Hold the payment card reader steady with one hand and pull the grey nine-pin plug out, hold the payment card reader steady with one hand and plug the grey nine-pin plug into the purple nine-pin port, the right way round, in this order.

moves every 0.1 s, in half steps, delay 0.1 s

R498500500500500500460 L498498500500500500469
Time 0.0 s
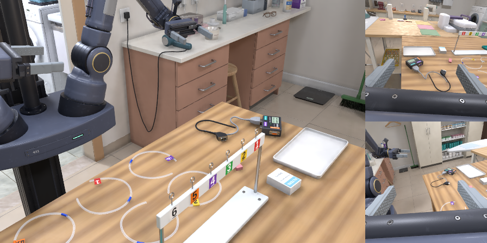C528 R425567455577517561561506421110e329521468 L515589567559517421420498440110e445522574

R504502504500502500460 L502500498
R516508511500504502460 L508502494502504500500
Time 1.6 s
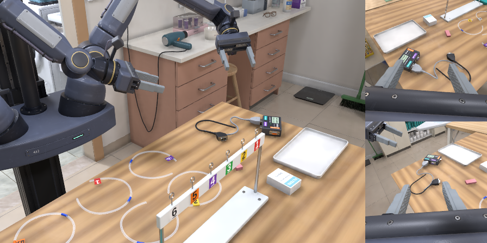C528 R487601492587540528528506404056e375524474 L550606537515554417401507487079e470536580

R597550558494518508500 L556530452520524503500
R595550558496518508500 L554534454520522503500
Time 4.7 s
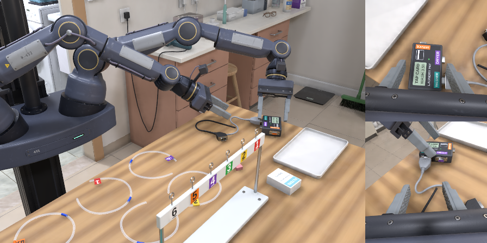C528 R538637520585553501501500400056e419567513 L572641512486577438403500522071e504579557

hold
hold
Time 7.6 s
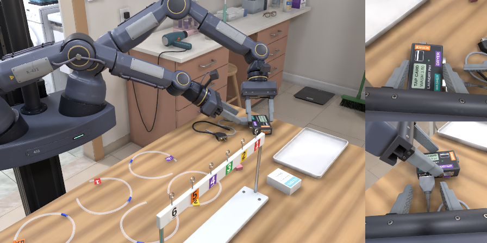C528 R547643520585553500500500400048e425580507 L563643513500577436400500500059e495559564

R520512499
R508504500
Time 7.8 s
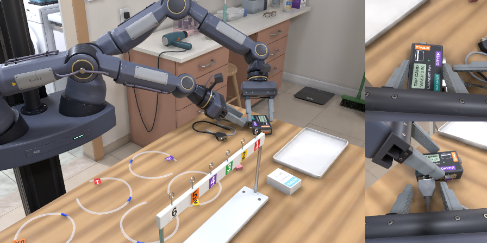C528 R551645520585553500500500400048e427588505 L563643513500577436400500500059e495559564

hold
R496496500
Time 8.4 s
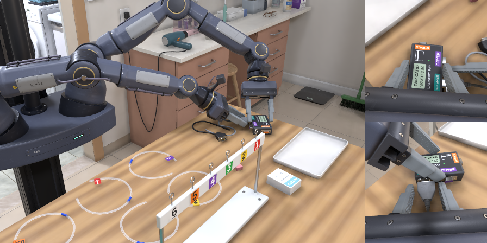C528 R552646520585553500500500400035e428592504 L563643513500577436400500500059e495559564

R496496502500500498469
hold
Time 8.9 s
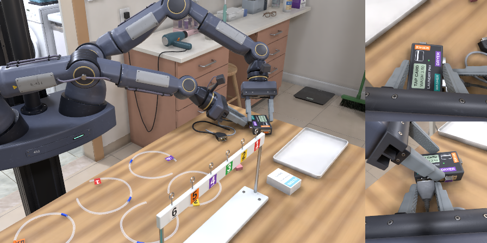C528 R551646520585553500500499400030e428592504 L563643513500577436400500500059e495559564

hold
L496500498
L496504498
R494496500 L496506498
R492496500 L498508498502500500500
R488496503
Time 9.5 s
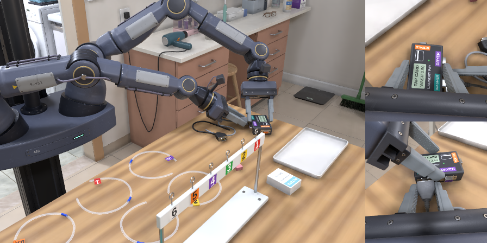C528 R551646520585553500500500400030e428591504 L563643513500577436400500500059e495559564

R484496503 L502510500
R480496503
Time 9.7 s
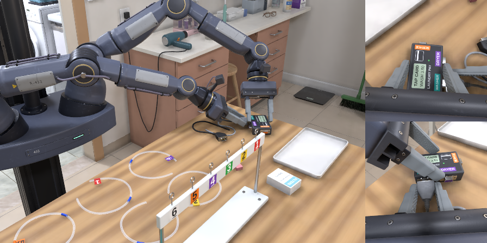C528 R551646519585552499500499400030e428591504 L562643513499577436400499500059e495559564

R478496503 L506510500
R478496503
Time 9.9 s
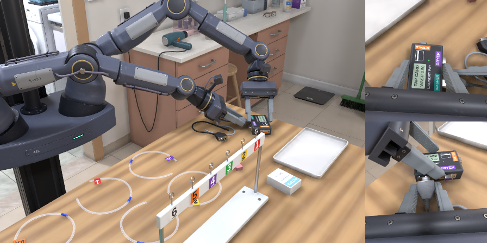C528 R549646520585552500500499400030e427588505 L563643513500577436400500500059e495559563

R482498501
R484500499 L498510502
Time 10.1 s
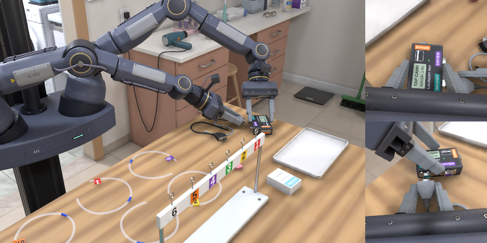C528 R547645520585552500500499400030e426585506 L563643513500577436400500501059e496560563

R486500499 L496510502
R490496494 L494510502
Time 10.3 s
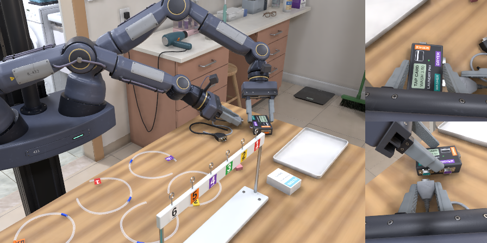C528 R546645520585552500500500400030e426583507 L563643513500577436400500501059e496560563

R492494490
R493494482
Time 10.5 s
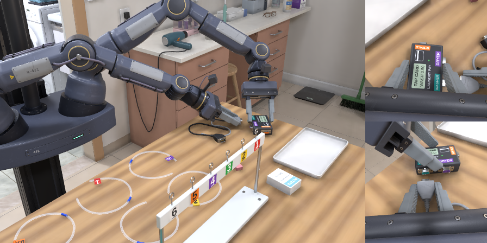C528 R545645519585552500500500400030e425581508 L563643513500577436400500501059e496560563

R497496476
R501498470
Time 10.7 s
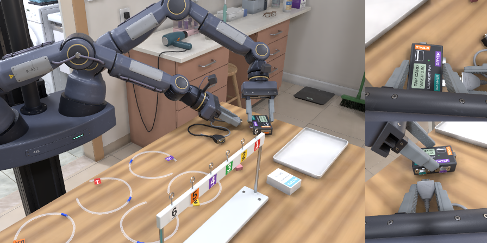C528 R545645517585553500500499400030e425580507 L563643513500577436400500500059e495560563

R503498470
R507498474
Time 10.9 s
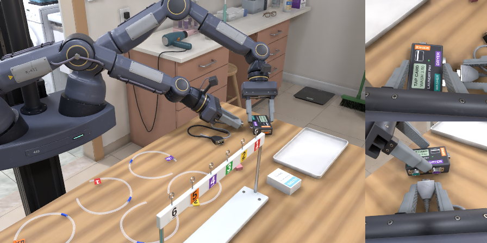C528 R546645514585553500500499400030e425579505 L563643513500577436400500500059e495559563

R509502478
R507504486
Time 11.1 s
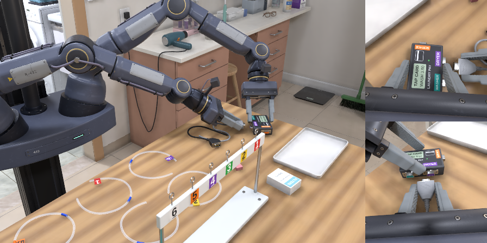C528 R547645511585553500500500400030e426580502 L563643513500577436400500500059e495559563

R508500492
R504498496
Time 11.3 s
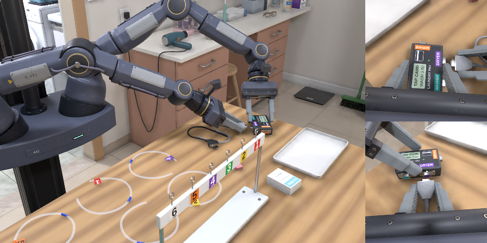C528 R548645510585553500500500400030e427582500 L563643513500577436400500500059e495559563

hold
hold
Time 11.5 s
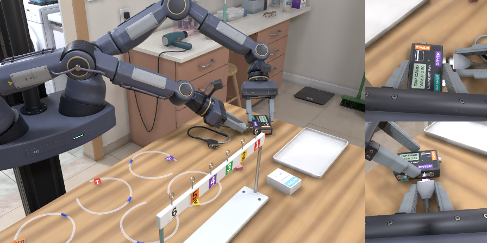C528 R549645509585553500500500400030e427583498 L563643513500577436400500500059e495559563

R500498500
R502498498
R502500498
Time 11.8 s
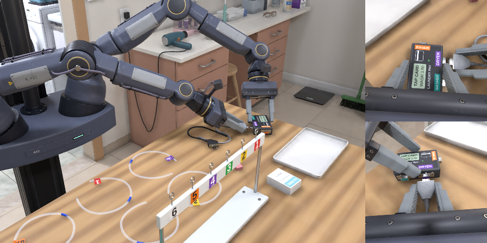C528 R549645509585553500500499400030e427584498 L563643513500577436400500500059e495559563

R504498498
R504498500 L492510500
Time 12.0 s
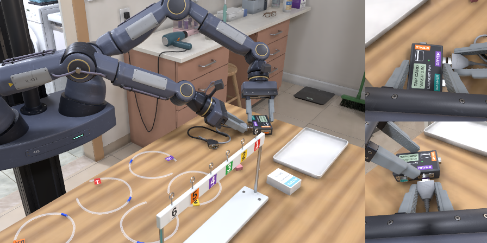C528 R549646509585553500500499400030e428585498 L563643513500577436400500500059e495559563

R504498502
R508498502 L488510501502502500500
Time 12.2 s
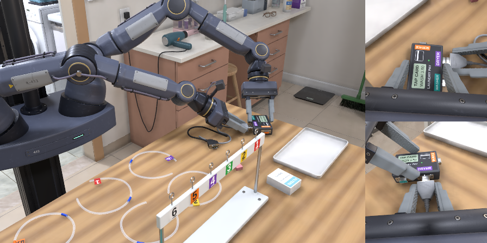C528 R550646509585553500500500400030e428586497 L563643513500577436400500500059e495559563

R512498501 L486510501
R514496501 L482510501502506502500
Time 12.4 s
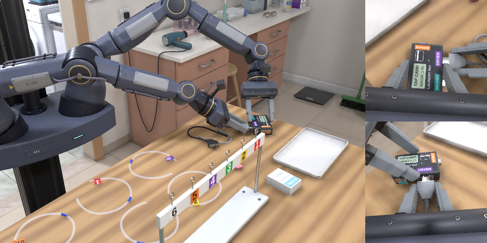C528 R551646509585553499500499400030e428588497 L563643513501577436400501500059e495559564

R516496501 L478510501
R514498499 L476510499502510504500
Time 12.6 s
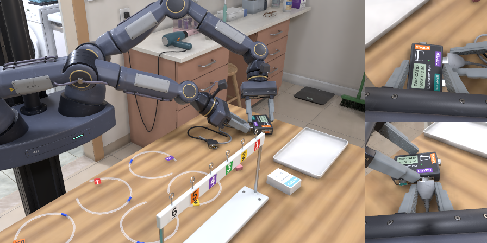C528 R552646509585553499500499400030e429590496 L563643513502577436400502499059e495559564

R512498497 L470510497
R510496498
